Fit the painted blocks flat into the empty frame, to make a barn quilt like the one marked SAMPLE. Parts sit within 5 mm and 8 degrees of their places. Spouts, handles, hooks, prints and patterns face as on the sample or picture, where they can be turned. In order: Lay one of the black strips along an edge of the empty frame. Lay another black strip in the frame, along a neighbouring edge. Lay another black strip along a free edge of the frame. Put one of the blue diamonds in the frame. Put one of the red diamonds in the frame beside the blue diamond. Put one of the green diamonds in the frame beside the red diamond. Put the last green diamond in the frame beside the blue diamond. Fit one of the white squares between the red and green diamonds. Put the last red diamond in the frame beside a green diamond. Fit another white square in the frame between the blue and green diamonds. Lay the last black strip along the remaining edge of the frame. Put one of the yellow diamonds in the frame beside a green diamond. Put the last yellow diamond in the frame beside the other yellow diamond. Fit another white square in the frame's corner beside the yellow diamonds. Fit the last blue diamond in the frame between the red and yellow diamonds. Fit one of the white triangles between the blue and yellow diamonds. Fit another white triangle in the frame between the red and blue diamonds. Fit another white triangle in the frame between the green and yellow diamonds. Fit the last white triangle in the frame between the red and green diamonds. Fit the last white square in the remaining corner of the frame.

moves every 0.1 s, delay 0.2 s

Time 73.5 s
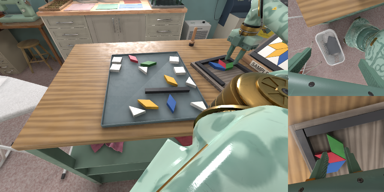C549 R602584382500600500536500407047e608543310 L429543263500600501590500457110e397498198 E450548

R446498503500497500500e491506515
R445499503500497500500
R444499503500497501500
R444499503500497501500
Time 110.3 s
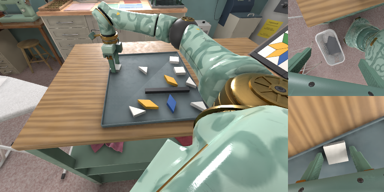C549 R462592377499600499509501600062e530542352 L429543263500600501590500457110e397498198 E450548

hold
hold
R500499499500500500496
hold
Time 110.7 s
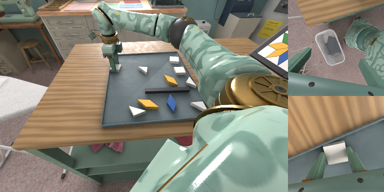C549 R462591378499600500509500600046e530542352 L429543263500600501590500457110e397498198 E450548

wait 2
R501489500
R502478500
R508474500500499500500
R517478500500498500500
R532484500500497500500
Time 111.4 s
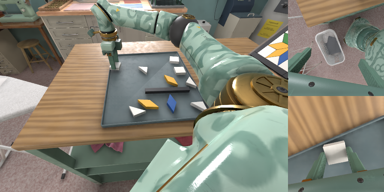C549 R462587378499600500509500600046e530540352 L429543263500600501590500457110e397498198 E450548

R544490501500495500500
R553495501499494500500
R556498501499494499500
R557500501499494499500
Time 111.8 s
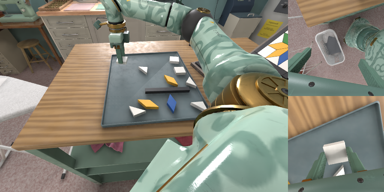C549 R474580378499600501504499600046e542536353 L429543263500600501590500457110e397498198 E450548

R557500501499494499500
R558500501499493500500
R558500501500493500500
R557500501500494499500
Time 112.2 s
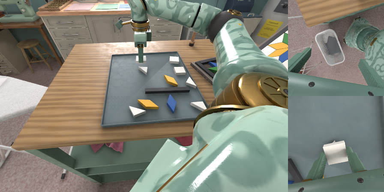C549 R497580379499600500495500600046e562537349 L429543263500600501590500457110e397498198 E450548

R557500501500494499500
R557500502499494499500
R557499502499494500500
R556499502500494500500
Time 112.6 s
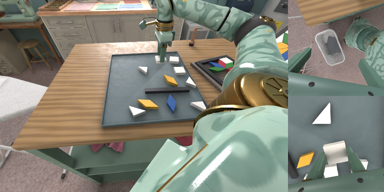C549 R520580380499600500486500599046e580539341 L429543263500600501590500457110e397498198 E450548

R556500501500493499500
R557500501500493499500
R557501501500494499500e523504475
R556504501500494500500
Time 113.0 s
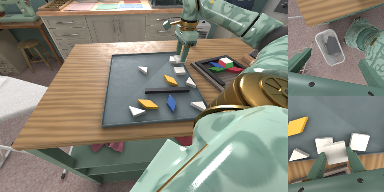C549 R543580381499600500476500597046e594541330 L429543263500600501590500457110e397498198 E450548

R554507501500494500500
R546509501500495499500
R536509501500496499500
R523507500
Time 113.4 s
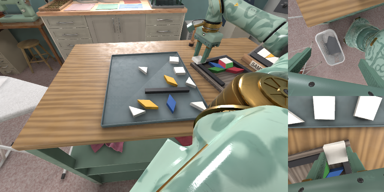C549 R566582382499600500468500595046e602542320 L429543263500600501590500457110e397498198 E450548

R512505500500499500500
R504503500
hold
hold
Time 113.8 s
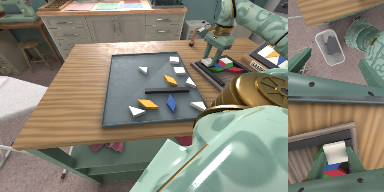C549 R577585382499600500464500593046e605542316 L429543263500600501590500457110e397498198 E450548

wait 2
R500501499
R501502499e500504500
R501503499e500504500
R501503499e500503500
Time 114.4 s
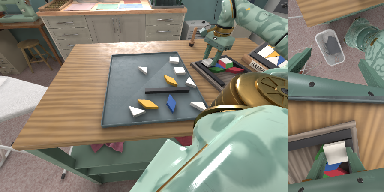C549 R577586382500600500464500593046e605542316 L429543263500600501590500457110e397498198 E450548

R500504499
R500504499
R500505499
R500504499
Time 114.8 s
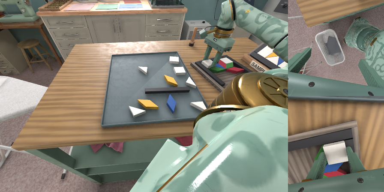C549 R578587382500600500464500593046e605543315 L429543263500600501590500457110e397498198 E450548

R500503499
hold
hold
hold
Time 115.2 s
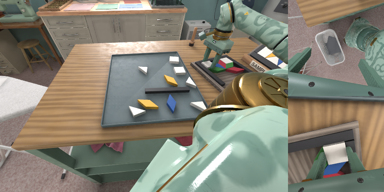C549 R578589382500600500464500593046e606544315 L429543263500600501590500457110e397498198 E450548

R500500500500499500510
R500500500500499500506
hold
hold
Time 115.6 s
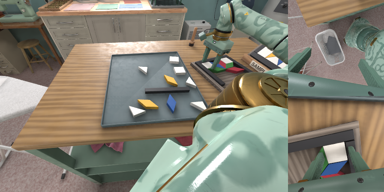C549 R578589382499600500463500593056e606544315 L429543263500600501590500457110e397498198 E450548

R500492500
R500478500
R497470498
R490469495e498492503
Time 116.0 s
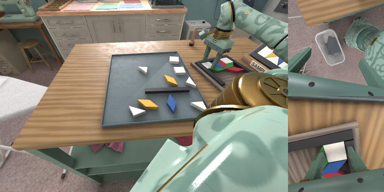C549 R578587382499600500463500593052e606543315 L429543263500600501590500457110e397498198 E450548

R478475489e498496503
R465483484
R456490479
R451496477
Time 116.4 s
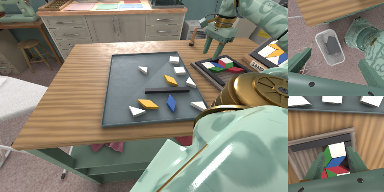C549 R572576379500600500463500593052e605540316 L429543263500600501590500457110e397498198 E450548

R449499476500501500500
R449500475
R449500475
R448500475
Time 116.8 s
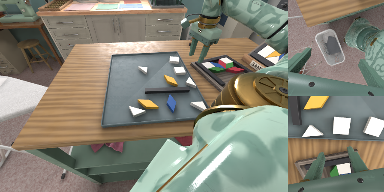C549 R552574369500600500464500593052e602540320 L429543263500600501590500457110e397498198 E450548

R448500475
R448500475
R448500475
R448500475
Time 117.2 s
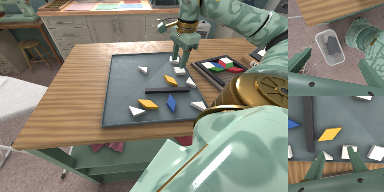C549 R531574359501600500464500593052e595540329 L429543263500600501590500457110e397498198 E450548

R448500475
R448499475
R448499475e455494525
R448500475
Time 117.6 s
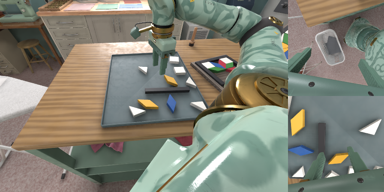C549 R510574348501600500464500593052e581538340 L429543263500600501590500457110e397498198 E450548

R448500476
R448500475e445494515
R451500476500500501500
R457500479
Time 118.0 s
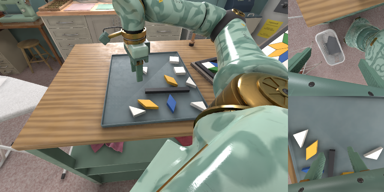C549 R491574340501600500464500593052e561536350 L429543263500600501590500457110e397498198 E450548

R466500484
R477500489
R488500494
hold
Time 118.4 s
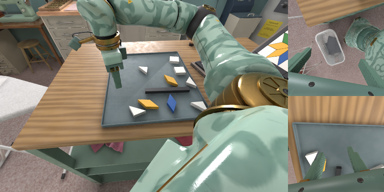C549 R473574330501600500464500593052e541535353 L429543263500600501590500457110e398498198 E450548

R499499499
hold
hold
B499499496
B497495485
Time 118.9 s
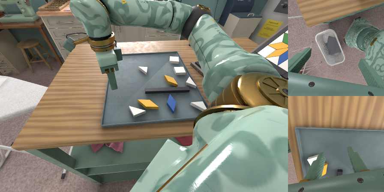C549 R470574329500600500464500593052e537535353 L429543263500600501590500457110e397498198 E450548

B493490470
B489486454
B485482441
B483479433
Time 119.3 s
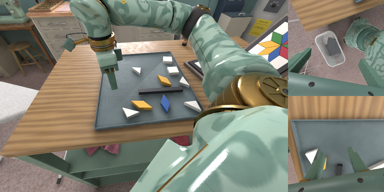C549 R471574329500600500464500593052e535534353 L429543263500600501590500457110e397498196 E450548

B482478428
B482478427
B483479430
B485481438
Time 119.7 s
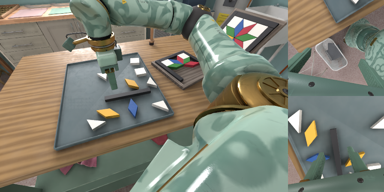C549 R470574329500600500464500593052e532534353 L429543262500600501590500457110e396498194 E450548

B488484449
B491488464
B495493480
hold
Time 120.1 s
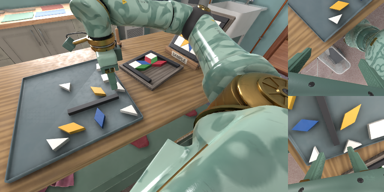C549 R470574329500600499464500593052e534535353 L429543262500600501590500457110e396498196 E450548

hold
hold
hold
hold
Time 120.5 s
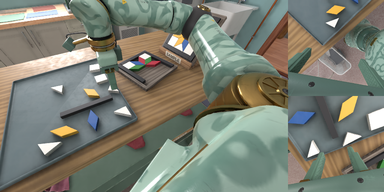C549 R470574329500600500464500593052e538535353 L429543263500600501590500457110e398498198 E450548

hold
hold
E502500
E518500
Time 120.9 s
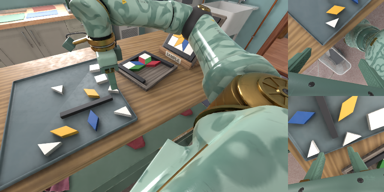C549 R470574329500600500464500593052e538535353 L429543263500600501590500457110e397498198 E450548

E545500
E572500
E583500
E570500
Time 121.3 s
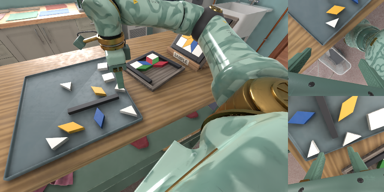C549 R480574332500600500473500596052e549535348 L432543269500600501586500449110e395498208 E455548

hold
hold
hold
hold
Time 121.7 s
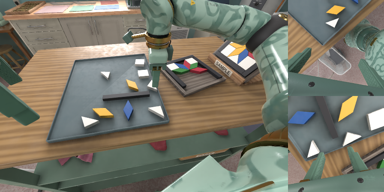C549 R508574333500600500500500600052e579535330 L445543285500600501569500428110e393498236 E471548

hold
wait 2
R494501499500499500482 L496502494
R485502499 L490504488
R472504497500498500500 L480508478
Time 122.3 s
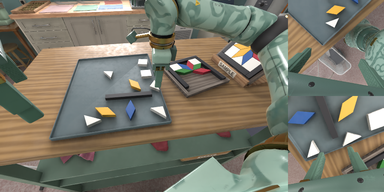C549 R509574333500600500501500600052e581535329 L446543286500600501568500427110e393498238 E472548

R461506497500497500500 L471512470
R454508496501496500500 L466515464
R451509496501495500500 L465516461
R451511496501495500500 L465516460
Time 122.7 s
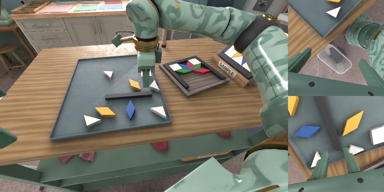C549 R497576332500600499498501600034e570535332 L437547276500600501568501427110e385502230 E472548

R452512496500496500500 L465515460e480520449
R459512497500496501500 L465515461
R468512498500497501500 L465515461
R480510499501498501500 L465516461499500501500e493525444
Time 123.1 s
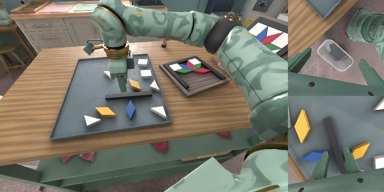C549 R477581330501600500491500600034e551536334 L423554260501600501568501427110e375511210 E472548

R490507499 L466515462e499523443
R497503499 L472512467e503520451
L478510474e505517462
R500499500 L486506484e505509477
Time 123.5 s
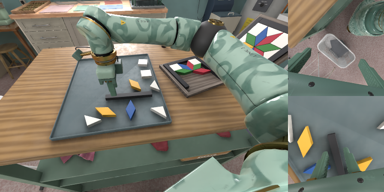C549 R470585330500600500489500599034e542538334 L410560246500600501568501427110e371521187 E472548

L493503492
L498501497
hold
hold
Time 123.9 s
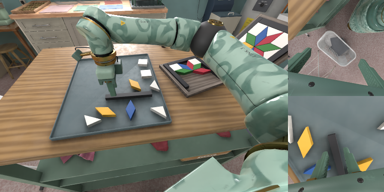C549 R469585330500600500489500599034e541538334 L403563239500600501568500427110e373527175 E472548

hold
R500503499
R500506498
R499509497
R499510498
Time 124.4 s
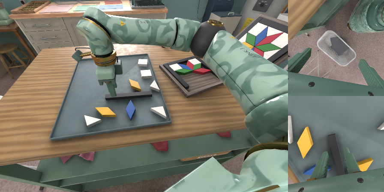C549 R469586330500600500489500599034e541539334 L403563238500600500568500427110e373527175 E472548

R500511499
R501510499
R501507499
R500504500
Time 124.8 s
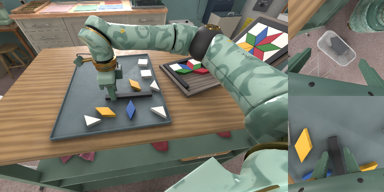C549 R469590329500600500489500599034e541541334 L403563238500600500568500427110e373527175 E472548

R500502500
hold
hold
R501499500500501500482
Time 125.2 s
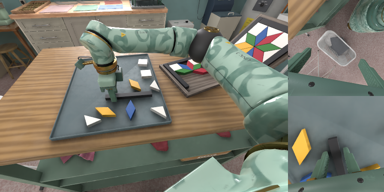C549 R469592329500600500489500599034e541543334 L403563238500600500568500427110e373527175 E472548

hold
R500500500500500500500
hold
hold
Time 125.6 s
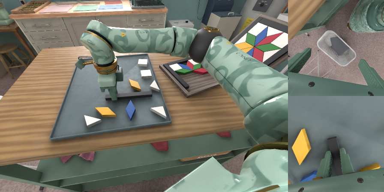C549 R469592329500600500489500599019e541543334 L403563238500600500568500427110e373527175 E472548

R500500499500500500496
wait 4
R501500500
hold
hold
hold
R500490500
R501479500
R507474501500499500500
R517477502500498500500
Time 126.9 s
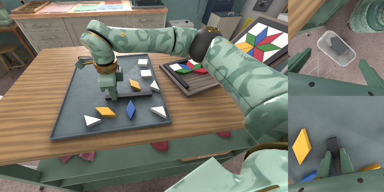C549 R469591329500600500489500599019e541542334 L403563238500600500568500427110e373527175 E472548

R532483505500497500500e529493502
R545489506499495500500
R553495507499494499500
R556498508500493499500
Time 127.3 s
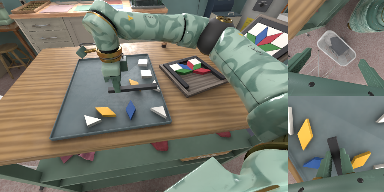C549 R476581330499600501487499599019e548537334 L403563238500600500568500427110e373527175 E472548

R557500508500494499500
R558500508499494499500
R559500508499493499500
R558500508500493499500
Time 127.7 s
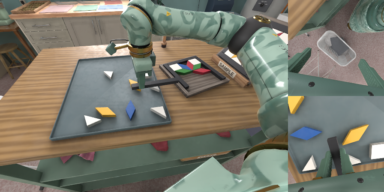C549 R498580334499600501478499597019e570536332 L403563238500600500568500427110e373527175 E472548

R558500508500494499500
R558501508499494499500
R557503508499493500500
R555506507500493500500
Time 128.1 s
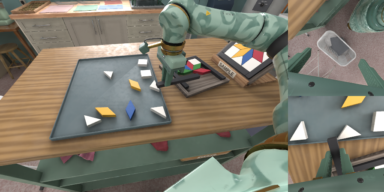C549 R521581337499600501469499595019e592536324 L403563238500600500568500427110e373527175 E472548

R548508506500495499500
R538508505500496499500
R524507504
R512505502
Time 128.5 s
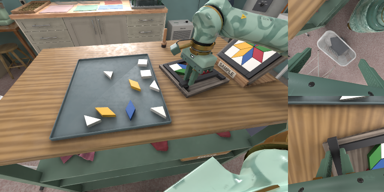C549 R543583341499600500460500592019e609538310 L403563239500600500568500427110e373527175 E472548

R504502501500499499500
hold
hold
hold
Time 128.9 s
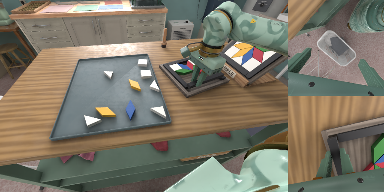C549 R550585342500600500458500591019e613539306 L403563238500600500568500427110e373527175 E472548

R501501499
R501503499500501500500
R500505499
R500505499
R500505500
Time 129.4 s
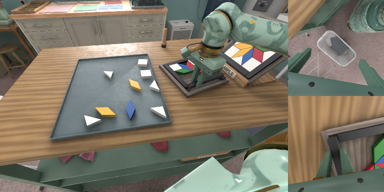C549 R550586342500600500458500591019e613539306 L403563239500600500568500427110e373527175 E472548

R500504500
R500504500
R500505499
R501505500
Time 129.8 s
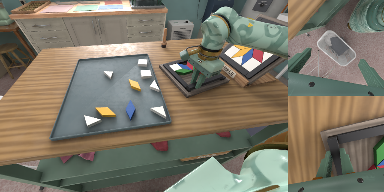C549 R550588342500600500459500591019e613539306 L403563239500600500568500427110e373527175 E472548

R501504500
R500504499
R499503498
R499502498
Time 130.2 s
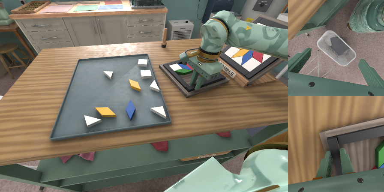C549 R550590342500600500459500591019e613540306 L403563238500600500568500427110e373527175 E472548

R500502499
hold
R500502499500500500500
hold
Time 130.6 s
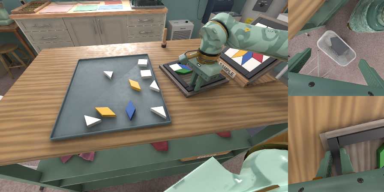C549 R550591341500600500459500591019e613540306 L403563239500600500568500427110e373527175 E472548

hold
hold
R500500500500500500500
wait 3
R500500500500500500510
R500500500500500500506
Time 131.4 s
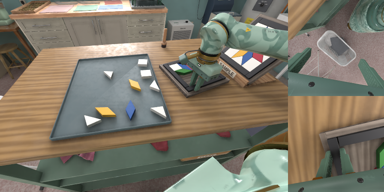C549 R550591342500600501459499591019e613540306 L403563238500600500568500427110e373527175 E472548

hold
hold
R500499499
R500493499
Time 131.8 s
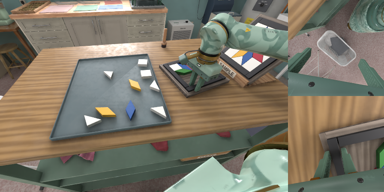C549 R550591342500600501459499591025e613540306 L403563238500600500568500427110e373527175 E472548

R500485499499500500500
R496481498499501500500
R488481495500502500518
R475485491500503500500
